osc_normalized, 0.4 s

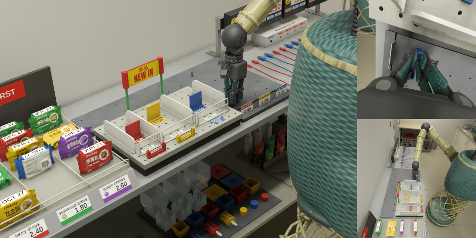R 569 -130 3, 0 0 -100, 100 -4 0, 10. Camera -571 1155 975, 64 -57 -52, -68 -73 -4

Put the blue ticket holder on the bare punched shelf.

[-0.239, 0.108, 0.437, 0.000, 0.000, 0.000, 0.88]
